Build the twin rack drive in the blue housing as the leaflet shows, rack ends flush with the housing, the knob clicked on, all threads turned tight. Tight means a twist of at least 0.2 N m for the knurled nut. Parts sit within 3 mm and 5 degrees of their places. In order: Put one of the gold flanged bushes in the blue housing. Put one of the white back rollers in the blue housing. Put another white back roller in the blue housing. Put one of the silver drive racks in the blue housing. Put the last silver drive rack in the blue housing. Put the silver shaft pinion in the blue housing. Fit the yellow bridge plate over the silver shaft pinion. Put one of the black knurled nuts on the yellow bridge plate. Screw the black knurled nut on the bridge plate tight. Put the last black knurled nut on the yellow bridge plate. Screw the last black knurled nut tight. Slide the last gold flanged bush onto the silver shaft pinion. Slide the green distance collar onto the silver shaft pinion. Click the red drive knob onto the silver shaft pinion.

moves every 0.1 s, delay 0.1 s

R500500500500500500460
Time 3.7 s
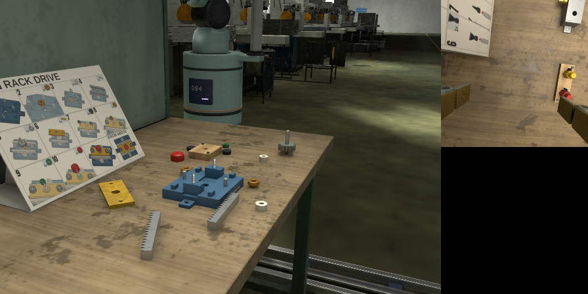C517 R330556632500600500409500542176e393384679

R501497503500500500460
R503491509500500500460
R507482519500500500460
R510473529500500500460
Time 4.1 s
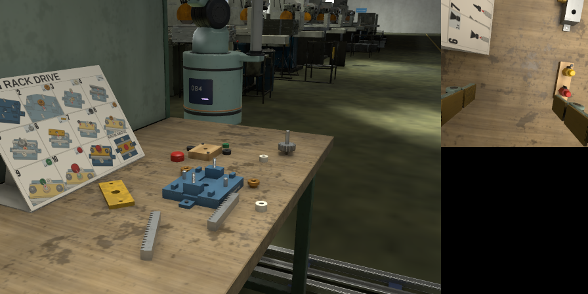C517 R331554634500600500409500542152e394383680

R514468539500500500460
R517466547500500499460
R520469552501500499460
R521472555502500499460
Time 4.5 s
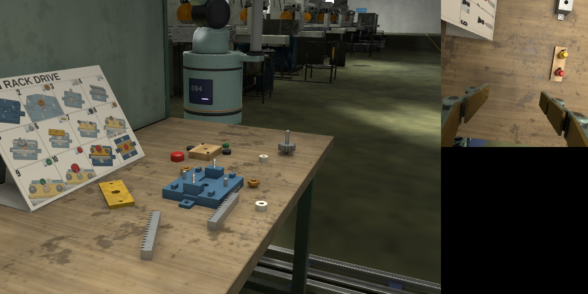C517 R337541652499600498409499542104e402369693

R522476556502500498460
R522479557502500498463
R523482557
R524484557
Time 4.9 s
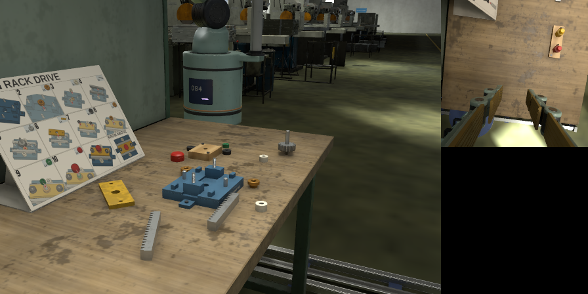C517 R347531676498600498409499542047e413356710

R524487558
R524489558
R525490558
R526491558
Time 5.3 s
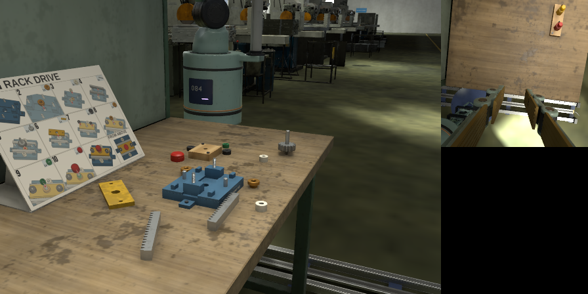C517 R357525700498600498409499542046e424347725

R526492559
R527494559
R527495559
R527496559
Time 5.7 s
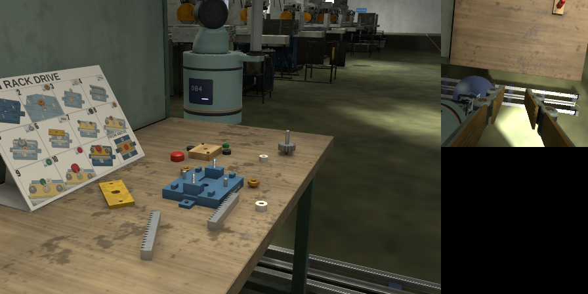C517 R369522725499600497409500542046e434341739

R527497558
R528498557
R525499550
R520500541
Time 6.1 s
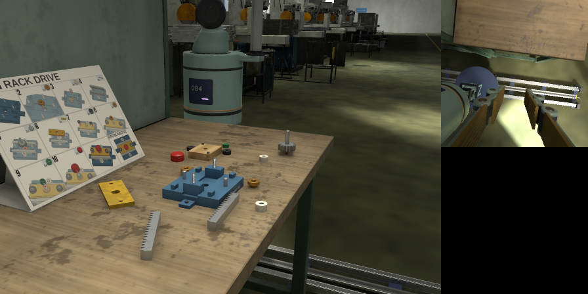C517 R381520749498600497409500542046e444337750

R514500529
R509500518
R505500509
R501501503
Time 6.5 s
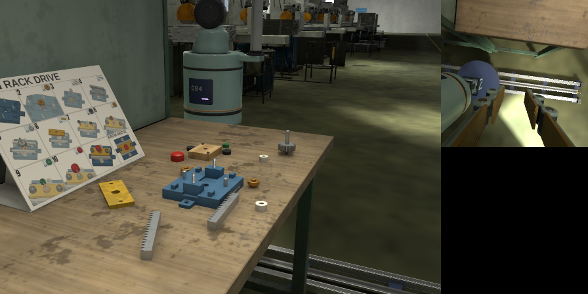C517 R386520760499600498409500542046e449336756

hold
hold
hold
B500502500
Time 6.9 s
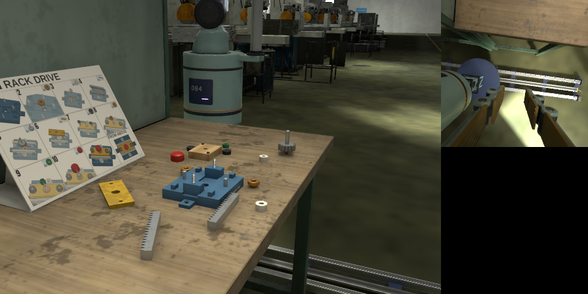C517 R386521761500600500409500542046e449336755

B500508500
B500516500
B500524500
B500532500
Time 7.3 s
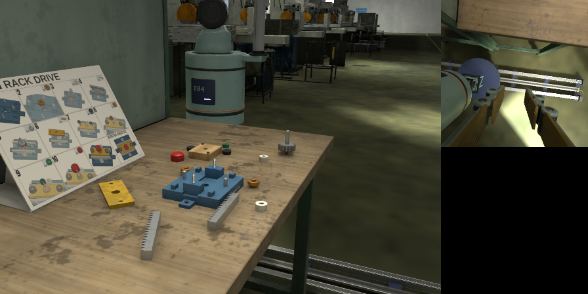C517 R390521759500600500409500542046e451336754

B499539500
B499545500
B500551501
B500556501
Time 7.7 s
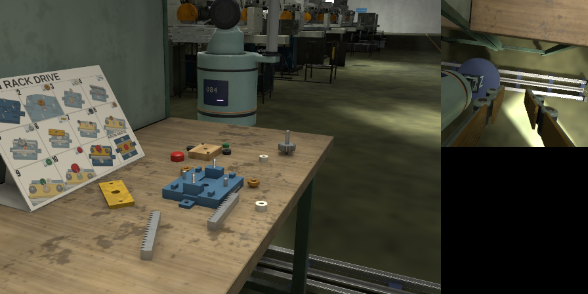C517 R406521752500600500409500542046e466336747

B500560500
B499563500
R500500500 B499566500
B500567501
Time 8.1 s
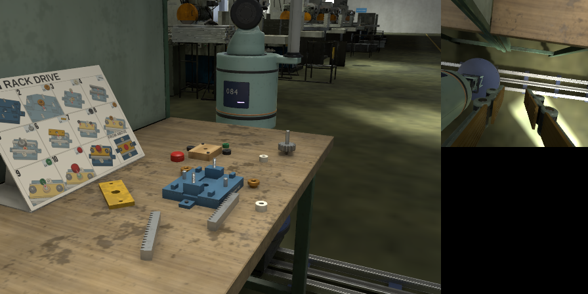C517 R430521741500600500409500542046e489336737

B500567501
B499567500
B499566500
B500564500
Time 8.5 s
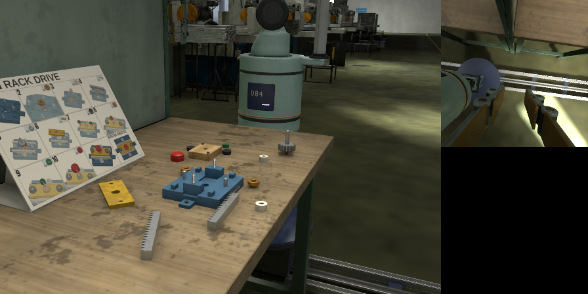C517 R457521729500600500409500541046e516336725

B500560501
B500555500
B500550500
B500545500
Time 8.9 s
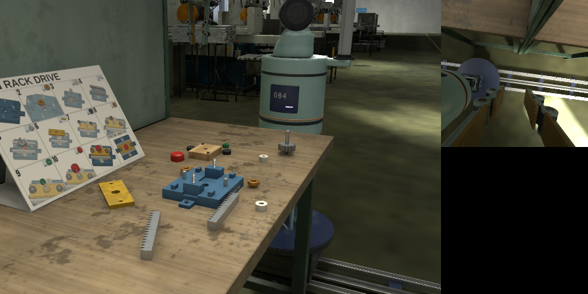C517 R480520718500600500409499541046e539336714

B500539501
B499531500
B499524500
B500516500
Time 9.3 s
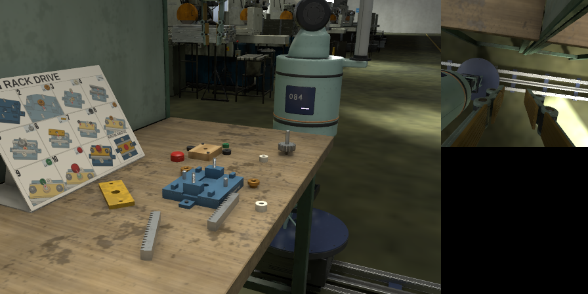C517 R494520712499600500409499541046e555336707

B501508500
hold
hold
hold
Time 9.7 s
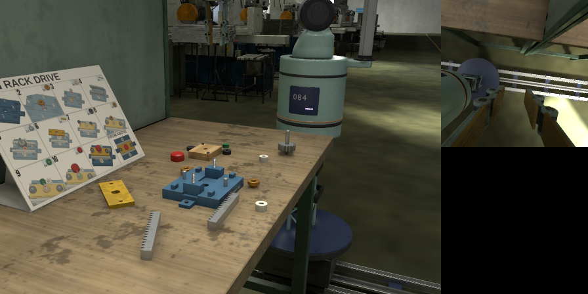C517 R497521710500600500409499541046e559336705

hold
R500500498
R500500492500499500500
R500500483500498500500
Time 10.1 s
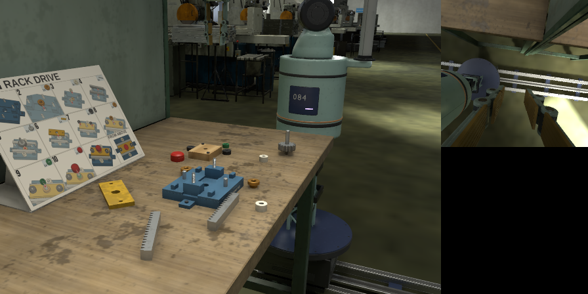C517 R497520710500600500409500541046e559336705

R500501468500496500500
R500501456500494500500
R499502448499493500500
R499502447498493500500
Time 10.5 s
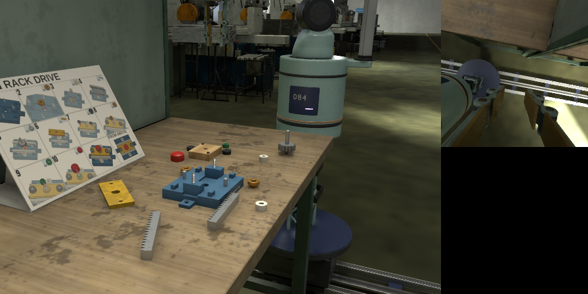C517 R496521695500600502406499535046e559336699

R499503447497493499500
R499504445497493499500
R498505444497493499500
R499505442496492500500
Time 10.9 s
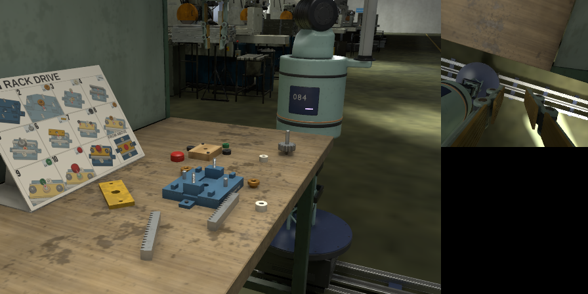C517 R495522672500600503403499525046e556337689

R498507440496492499500
R497508439496492499500
R496509436496492499500
R497510437496492499500
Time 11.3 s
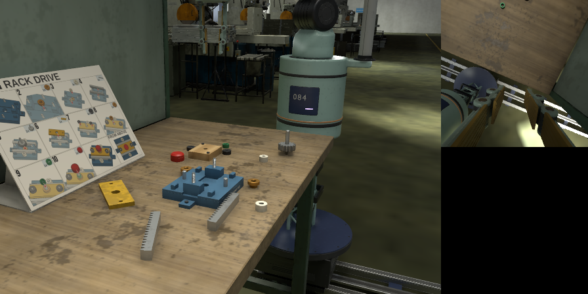C517 R494525646500600503401499514046e551340676

R497511437496492499500
R495512437496492500500
R495512438496492500500
R495514438497492499500
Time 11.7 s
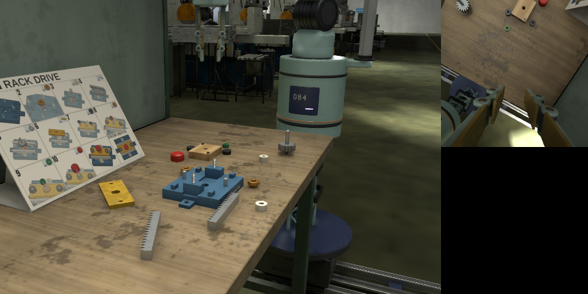C517 R492530619500600503400500502046e545346659

R494515438497492499500
R494516438497492500500
R494517439496491500500
R494519438496491500500
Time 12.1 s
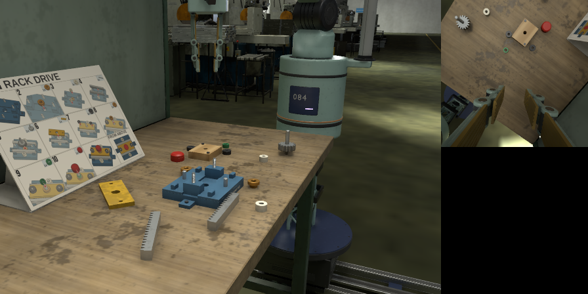C517 R490536593500600503401501490046e539355642

R494520439497492500500
R493521440497492501500
R493522441497492501500
R493524441497492500500
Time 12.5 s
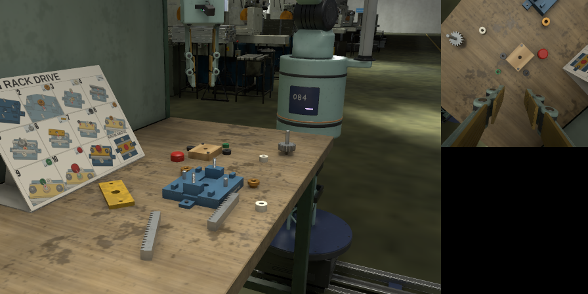C517 R487544567500600503403501478046e534366624

R492525441497492500500
R491528442497492501500
R492530443496492501500
R492532444496492501500
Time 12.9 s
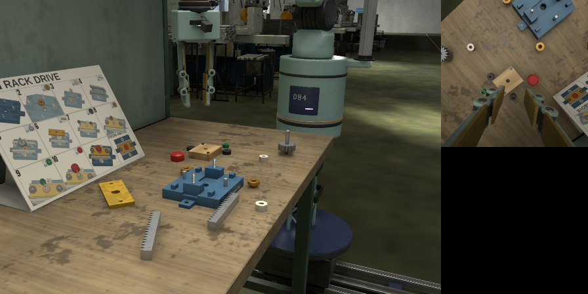C517 R484555543501600503406502466046e530381606

R492534447497492501500
R493536449497492501500
R492537454497492501500
R494533463497494501500
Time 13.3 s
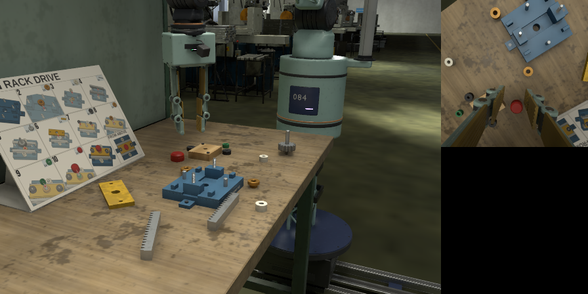C517 R481569520501600503411502455046e526400590

R495526473496495501500
R496518484
R497511491497498501500
R499505496
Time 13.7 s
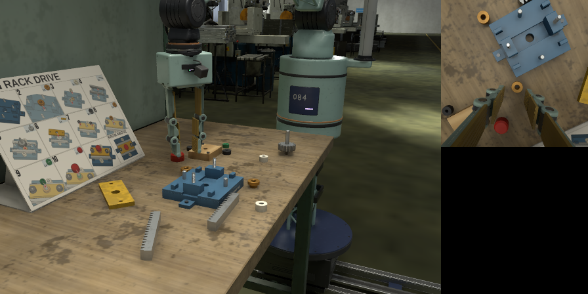C517 R479579510501600502414502450046e524413582

hold
hold
hold
hold
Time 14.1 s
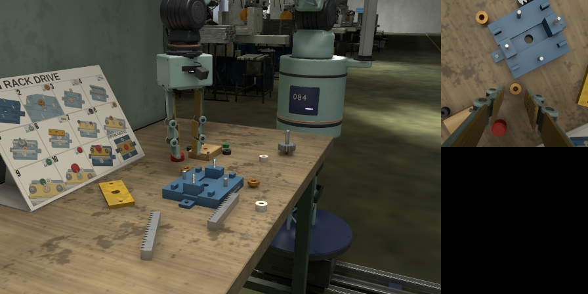C517 R479580509500600500414500449046e524414581

hold
R499500500
hold
hold
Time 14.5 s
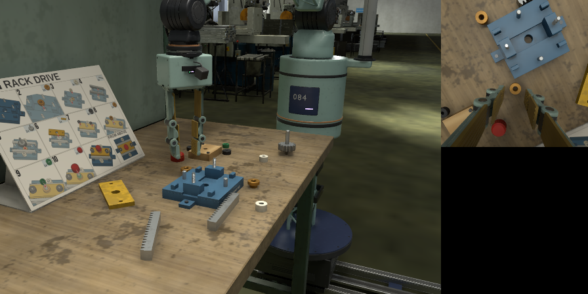C517 R478580509500600500414500449046e524414581

hold
R500504500
R500508499
R500514497
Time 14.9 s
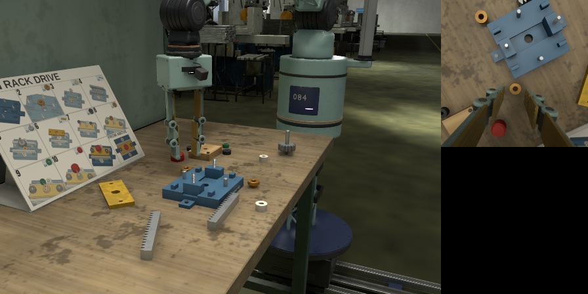C517 R478581510500600500414500449046e524414581

R500516497
R501516499500500501500
R501514500
R500510500
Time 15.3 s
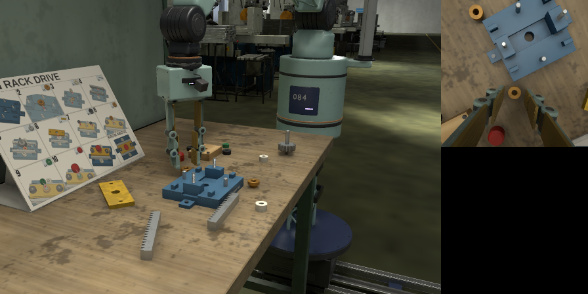C517 R479588509500600501414500449046e523419579

R500506500
hold
hold
hold
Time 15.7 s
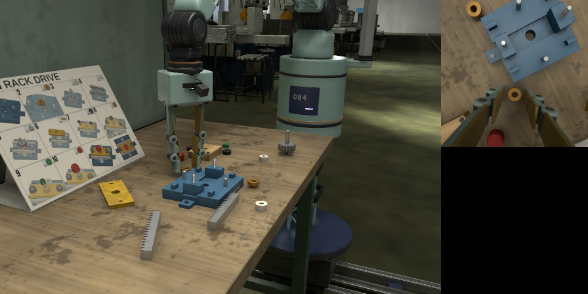C517 R479590509500600500414500449046e523421578

R500500500500500500473
hold
hold
hold
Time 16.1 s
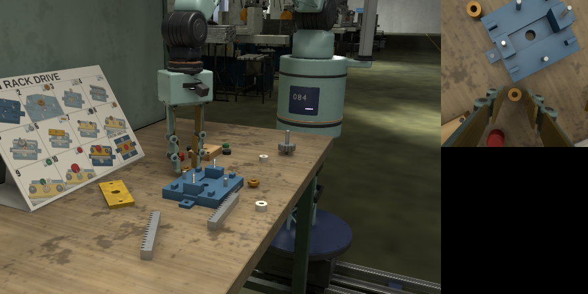C517 R479590509500600500414500449039e523421578

hold
hold
hold
hold
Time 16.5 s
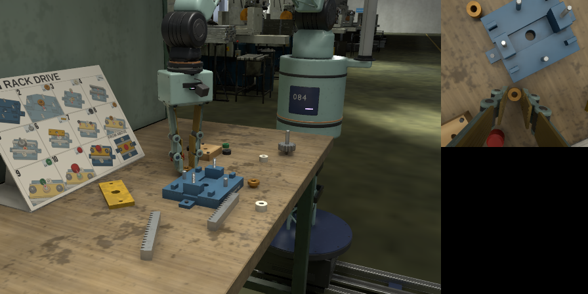C517 R479590509500600500414500449029e523421578

R500492500
R500483499500499500500
R504470491500495500500
R509463480500490499500
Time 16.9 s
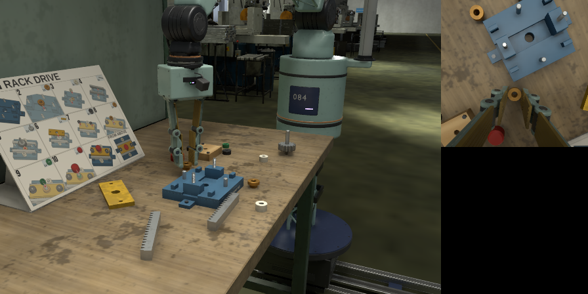C517 R479585508499600500415499448029e523418579

R516464466501481500500
R521472454501473500500
R524492447501470500500
R522510449500472500500
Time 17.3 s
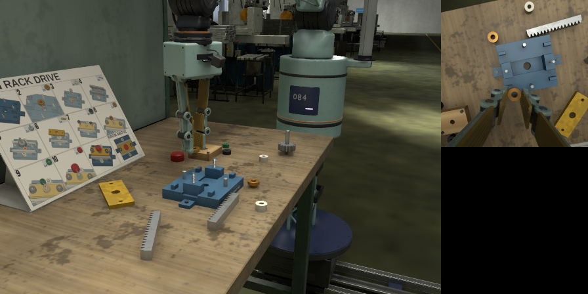C517 R486571492500600501435501424029e530415577

R516525464498479500500
R508531481497487500500
R502526493497494500500
R500517498
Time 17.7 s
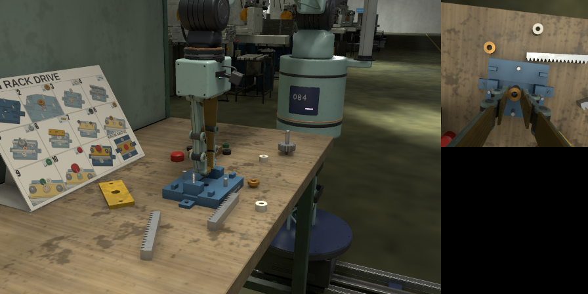C517 R492581479500600502458501409029e535430566

R500507501
R500503501499500500500
hold
R500500500
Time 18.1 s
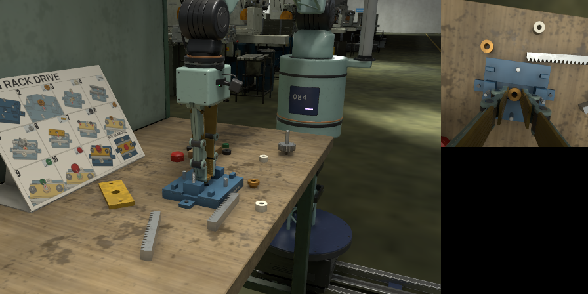C517 R492584479500600500459500409029e534432566

hold
R500501500
R500504500
R500505500
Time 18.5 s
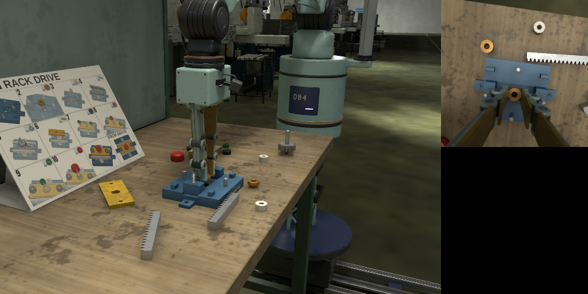C517 R492584479500600500459500409029e534432566

R500505500
R500504500
R500505500
R500505500
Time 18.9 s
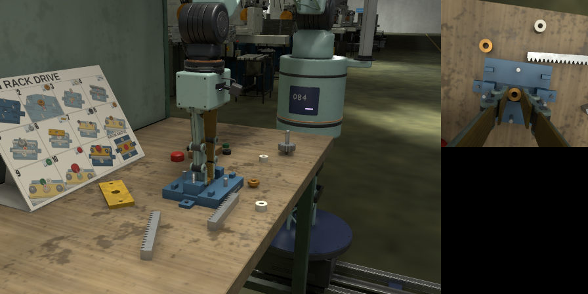C517 R492586479500600500459500409029e534433565

R500505500
hold
hold
R500501500500500500511
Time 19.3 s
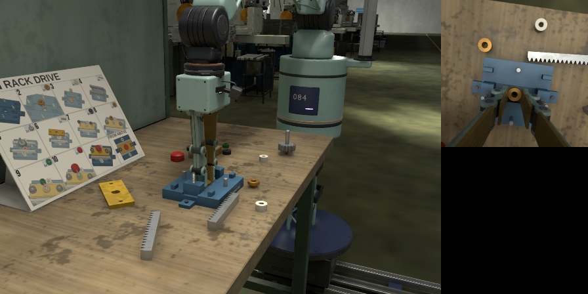C517 R492588479500600500458500409029e534434565

hold
hold
hold
hold
